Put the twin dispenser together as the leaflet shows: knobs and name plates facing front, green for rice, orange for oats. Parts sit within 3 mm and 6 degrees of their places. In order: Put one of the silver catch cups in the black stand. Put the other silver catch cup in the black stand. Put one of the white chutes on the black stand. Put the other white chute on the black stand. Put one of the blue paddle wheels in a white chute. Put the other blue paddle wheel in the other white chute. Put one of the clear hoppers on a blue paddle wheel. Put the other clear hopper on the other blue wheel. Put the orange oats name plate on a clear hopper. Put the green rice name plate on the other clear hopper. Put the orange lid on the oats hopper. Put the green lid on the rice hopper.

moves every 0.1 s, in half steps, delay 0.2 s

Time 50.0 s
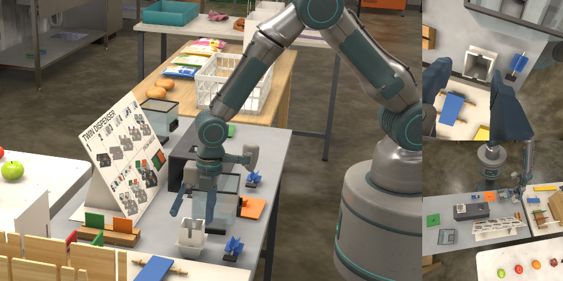C523 R504695591500600500599500483074e562555600

R502498502
R500506502
R501524504500500498500
R499540506
R495548505
R492540503
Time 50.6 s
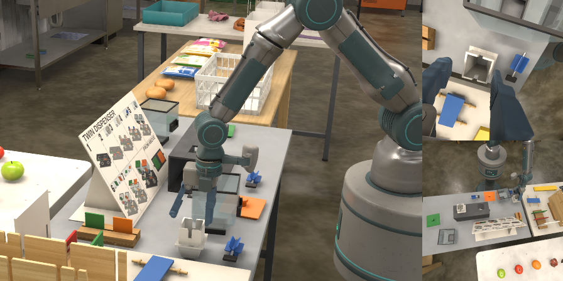C523 R504699591501600500599499483074e559558600

R496522503
hold
hold
R502496502500500500460
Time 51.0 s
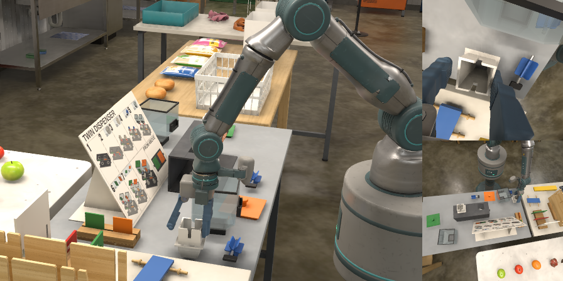C523 R503706592501600500599499483074e555562600

R500498500500500500460
R502498500500500500460
R502498500500500500490
R502498502500500500490
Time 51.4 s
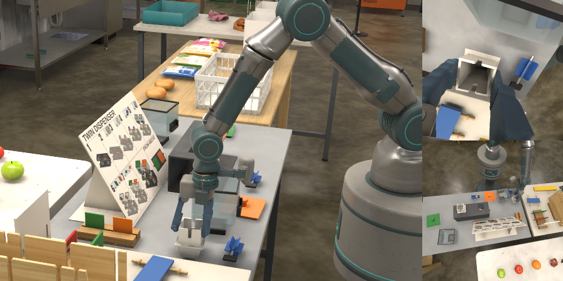C523 R503706592501600500599499483059e555562599

R502498502500500502490
hold
hold
hold
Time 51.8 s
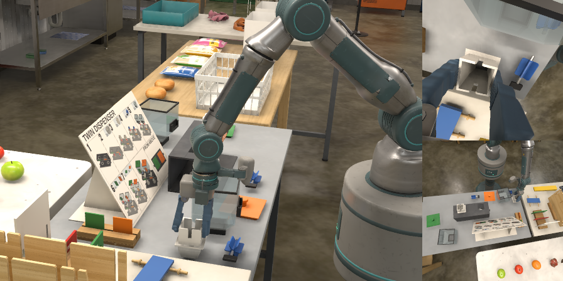C523 R503706592500600500599500483059e555562599

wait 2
R502480502
R502458502
R500426502500500500500
R499404506
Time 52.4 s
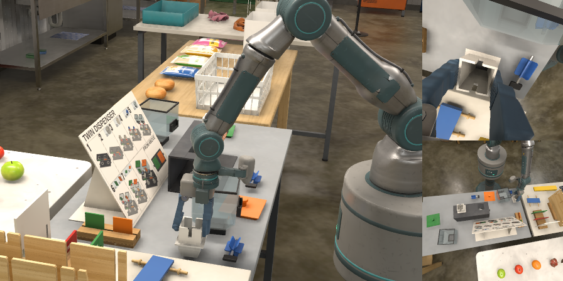C523 R503702592500600500599500483059e557559600

R493382516
R488372526
R485370541
R481376554500502500500
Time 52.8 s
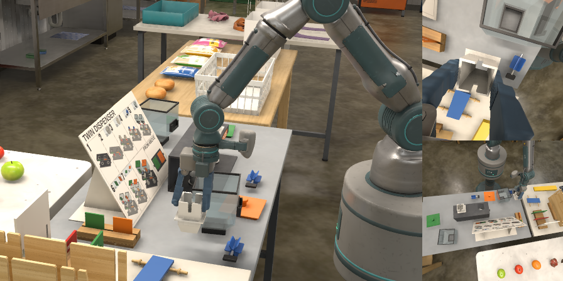C523 R501681595500600500599500483059e568549603

R481390574502508500500
R480404591502516500500
R481426610500534500500
R485448624500554500500
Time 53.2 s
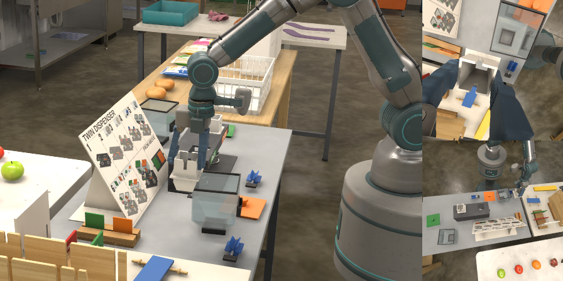C523 R497659608501600500598499478059e577542610

R491476634502572499500
R497496635502580499500
R500514635500588500500
R504524635501592502500
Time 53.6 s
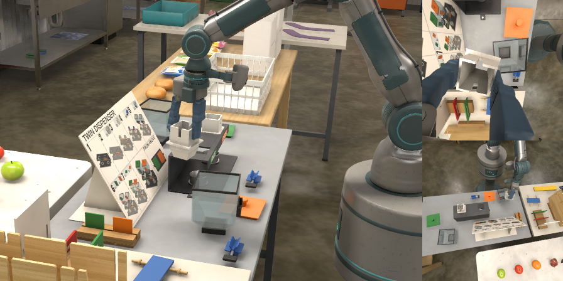C523 R495652634501600499578499438059e577543620

R507534633501592501500
R508538631502590501500
R509542629502584501500
R511544622502574501500
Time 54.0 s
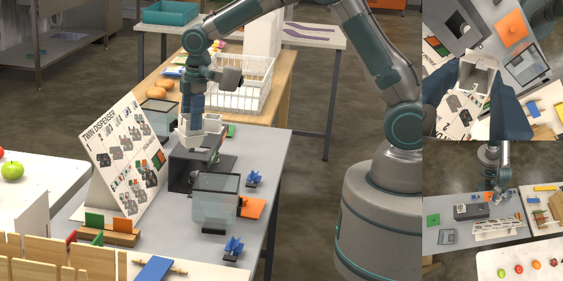C523 R496660663501600499518498402059e573547632

R510542609502558500500
R506540590502544502500
R504538560502526502500
R503534534502514502500
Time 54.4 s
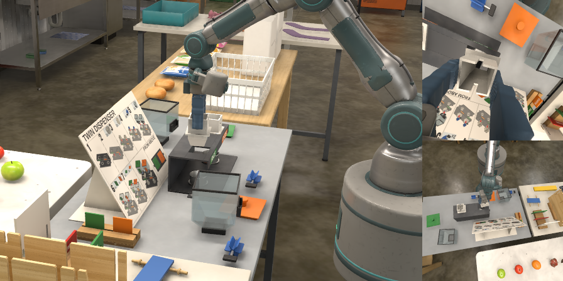C523 R497668683501600498482499402059e569554644

R502520514502506500500
R501504504
hold
hold
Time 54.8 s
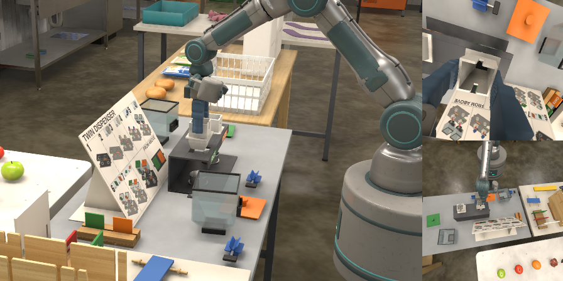C523 R497673688500600499475499403059e567557647

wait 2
R501498496
hold
R501498496
hold
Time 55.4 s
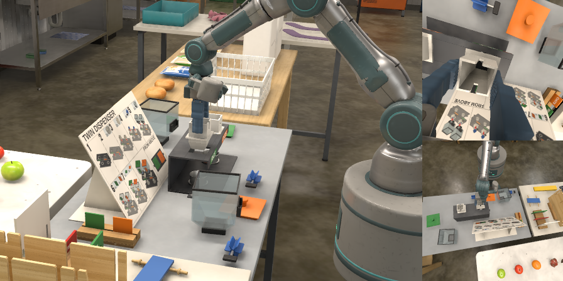C523 R497673687500600499476499403059e567557647

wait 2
R503498497
R505500497
R505502497499498502500
R503502497
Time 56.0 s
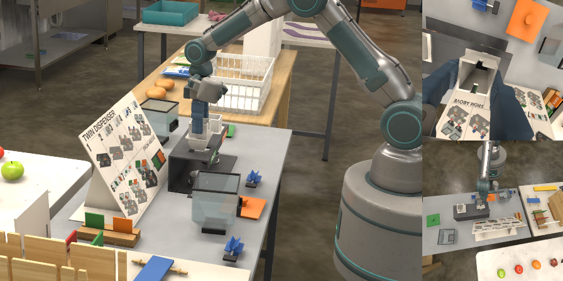C523 R497673687500600499476499403059e567557647

R504504499
R502508498
R502510498
R502510498
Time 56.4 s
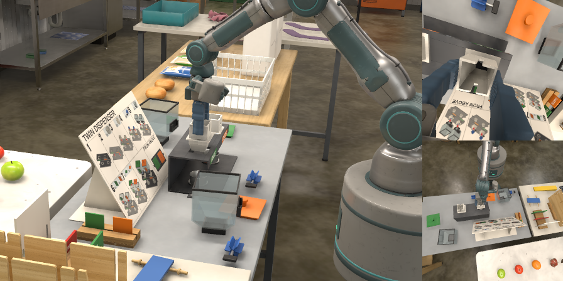C523 R498674687499600498476498403059e567558648

R502508500
R502508500
R502508500
R502510498
